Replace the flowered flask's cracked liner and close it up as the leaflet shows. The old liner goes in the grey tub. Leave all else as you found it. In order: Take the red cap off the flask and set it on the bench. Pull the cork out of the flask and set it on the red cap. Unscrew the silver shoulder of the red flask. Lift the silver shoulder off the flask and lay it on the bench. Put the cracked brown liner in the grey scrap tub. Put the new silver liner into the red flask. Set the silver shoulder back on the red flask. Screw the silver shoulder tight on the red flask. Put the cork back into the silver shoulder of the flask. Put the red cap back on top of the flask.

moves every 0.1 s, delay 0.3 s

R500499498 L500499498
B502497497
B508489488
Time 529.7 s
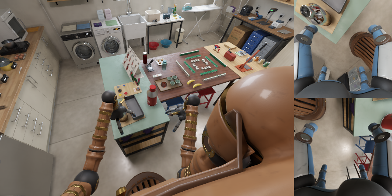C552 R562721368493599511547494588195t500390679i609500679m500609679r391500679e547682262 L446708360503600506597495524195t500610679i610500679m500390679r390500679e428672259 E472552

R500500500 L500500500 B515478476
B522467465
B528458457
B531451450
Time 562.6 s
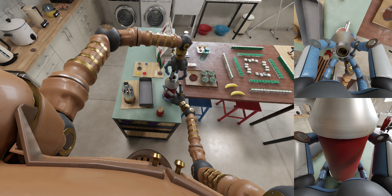C560 R548728405457515589568570521145t500415679i578504679m505580679r419496679e565678246 L549684405500600500553500585072t500546679i546500679m500454679r455500679e454585371 E516559

Rt502516501 Lt500488500i488500500m500511500r511500500
Rt502516501 L500499499500501500500t500497499i495500499m500505499r505500499
Rt502516501 Lt500492496i487500494m500514494r514500494
Rt502516501 Lt500485492i476500488m501525488r524500488
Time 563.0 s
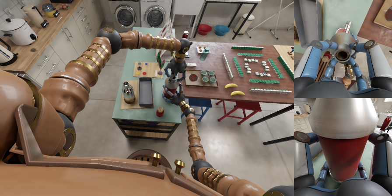C560 R548728405457515589569570521145t500415679i578504679m505580679r419496679e565678246 L549688405500600500552500585056t500537679i538500679m500461679r462500679e455588371 E516559

Rt502516500 Lt500482491i472500485m500529485r528500485
Rt502516500
Rt502516500 Li473499486
Rt502516501 Lm501528486
Rt502516501
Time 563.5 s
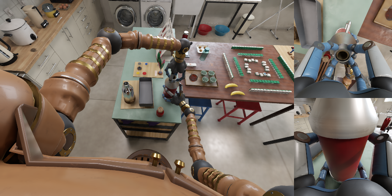C560 R548728405457515589568570521145t500415679i578504679m505580679r419496679e565678246 L549688405500600500553500585048t500533677i534501678m500465678r466500678e455588371 E516559

Rt502516501 L499498499500494499500
Rt502516501 L499498499500486499500
Rt502516501 L499498500500474500500
Rt502516501 L499498500500461500500i473496486m497527486e503503499
Rt502516501 L499498499500453500500i473495486r526503486
Rt502516501 L500498499500452500500e503502499
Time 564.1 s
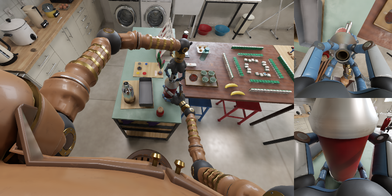C560 R548728405457515589568570521145t500415679i578504679m505580679r419496679e565678246 L549688405500600500545500589048t500533677i534502678m502465678r467499677e454589371 E516559

Rt502516500 L500498499500452500500
Rt502516500 L500498499500452500500
R500499498t502516500 L500498499500453500500e498529493
Rt502516501 L500498499500453500500e498540490
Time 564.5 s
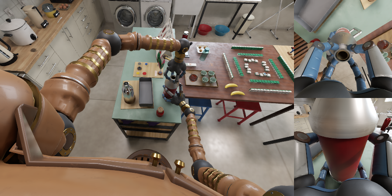C560 R548728405457515589568570521145t500415679i578504679m505580679r419496679e566678246 L549688405500600500482500598048t500532677i534501677m500465678r467499677e454590371 E516559

Rt502516501 L500498499500452500500
Rt502516501 L500498499501452500500
Rt502516501 L501498499501453500500i473495486r527503486
Rt502516501 L501498499500453500500e504509496
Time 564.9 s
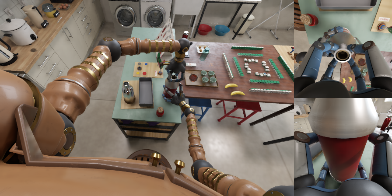C560 R548728405457515589568570521145t500416679i578504679m505581679r419496679e565678246 L549688405500600500421500562048t500532677i534501678m500465678r467499677e452599368 E516559

Rt502516501 L500498499500453500500
Rt502516500 L500498499500453500500e504508497
Rt502516500r526519497 L500498499501453500500
Rt502516500 L500498500501453500500
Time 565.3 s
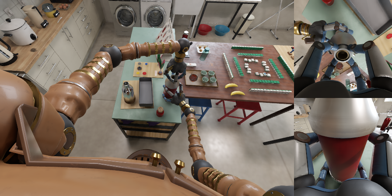C560 R549728405457515589568570521145t500416679i578504679m505581679r419496679e566678246 L549688405500600500400500494048t500533677i534501677m500465678r467500677e452605367 E516559

Rt502516501 L500498499500452500500e504508496
Rt502516501 L500498500500452500500
Rt502516501 L500498500501452500500
Rt502516501 L500498499501451500500e504510495
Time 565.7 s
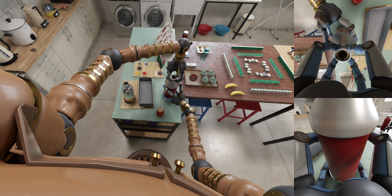C560 R549727405457515589568570521145t500416679i578504679m505581679r419496679e566678246 L549687405500600500429500430048t500533677i534501677m500465678r467500677e452609365 E516559

Rt502516500 L500498500501450500500
Rt502516500 L499498500500450500500e505510495
Rt502516500 L499498500500451500500
Rt502516501 L499498500501451500500e505510494
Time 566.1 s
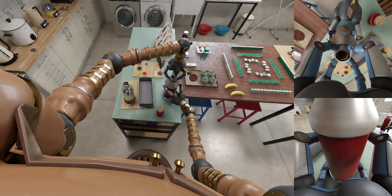C560 R548728405457515589568570521145t500415679i578504679m505581679r419496679e566678246 L549687405500600500495500400048t500533677i533501677m499466677r466501678e453614363 E516559

Rt502516501 L499498500501450500500i474494487
Rt502516501 L499498499501451500500t500485493i477496488m501524488r526501487
Rt502516501 L499498499501465500500t500493497i489498495m501511495r512501495e505506496
Rt502516500 L499499499501485500500t500501500i500501500m501500500r501500500
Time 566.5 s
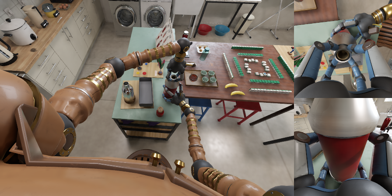C560 R548728405457515589569570521145t500416679i578504679m505581679r419496679e565678246 L549687405500600500565500424048t500533677i533501677m498466677r466501678e454619360 E516559

Rt502516500 Lt500501500i501500500m500499500r499500500
Rt502516500 L499499499500502500500t500501500i502500500m500499500r499500500
Rt502516501 Lt500501500i502499500m500498500r499500500
Rt502516501 Lt500503500i503499500m500497500r497500500
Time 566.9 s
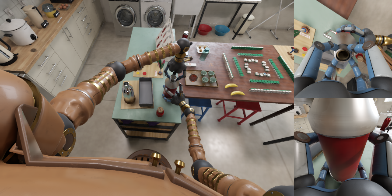C560 R548728405457515589568570521145t500415679i578504679m505580679r419496679e565678246 L549688405500600500594500466050t500534677i534501678m498465678r465501678e455623358 E516559

Rt502516501 L500499499500514500500t500503499r497500499e501490506
Rt502516501 L500499499500535500500
Rt502516501 L499499499500546500500t500502500i503500500m501498500r498499500e499485508
Rt502516501 L499499498500549500500t500502502i504500501m501498501r498499501
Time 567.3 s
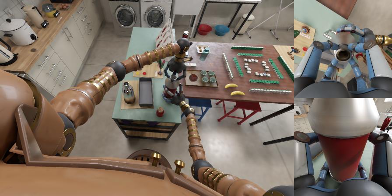C560 R548728405458515589569570521145t500415679i578504679m505580679r419496679e566678246 L549687405500600500593500464055t500537678i536501678m498462678r462501678e455622358 E516559

Rt502516500 L500499499500549500500t500502502m501498501r498499501e500487506
Rt502516500 L500499499500549500500t500502501m501498501
Rt502516501 L499499499500548500500e500487506
Rt502516501 L499498499500548500500
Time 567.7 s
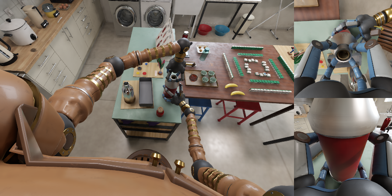C560 R548728405457515589568570521145t500415679i578504679m505580679r419496679e565678246 L549687405500600500555500416061t500540678i540500678m499460678r459500678e454616362 E516559

Rt502516501 L500498499500549500500
Rt502516501 L500499498499549500500e503489504
Rt502516501 L499500499499549500500
Rt502516500 L500499499500549500500e502488504
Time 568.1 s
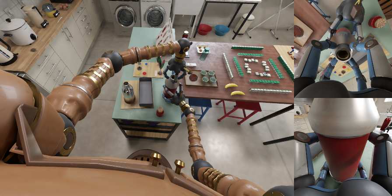C560 R548728405457515589568570521145t500415679i578504679m505580679r419496679e565678246 L549687405500600501484501401064t500542679i541500679m500458679r458500678e453611364 E516559

Rt502516500 L500499498500548500500
Rt502516501 L500498499500548500500
Rt502516501 L499499499500547500500e503491503
Rt502516501 L499499499500547500500
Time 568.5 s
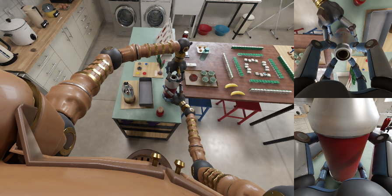C560 R548728405457515589568570521145t500415679i578504679m505580679r419496679e565678246 L549687405500600500421500439064t500542679i541500679m500458679r458500678e452607366 E516559

Rt502516501 L500499499500547500500
Rt502516501 L500499499500546500500e504492502
Rt502516500 L500499499500546500500
Rt502516500 L499499499500547500500
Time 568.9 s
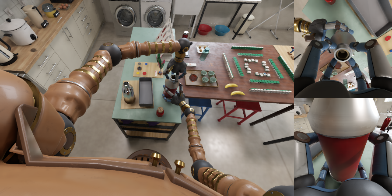C560 R548728405457515589568570521145t500415679i578504679m505580679r419496679e565678246 L549687405500600500400500507064t500542679i541500679m500458679r458500678e452603367 E516559

Rt502516501 L499499498500547500500e503493502
Rt502516501 L499499499500546500500
Rt502516501 L500499499500539500500t500496500i496500500m500505500r504500500
Rt502516501 L500499499500521500500t500495500i495500500r509500500
